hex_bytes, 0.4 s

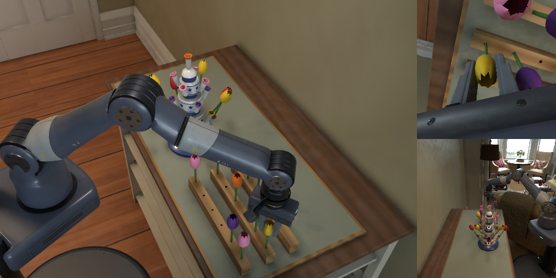R 152 932 625, 0 100 0, -88 0 48, 25. Base. Camera 1075, 0 70 71, 100 0 0

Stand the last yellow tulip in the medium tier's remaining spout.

81C83E49D7EC7F980ECC0800800800
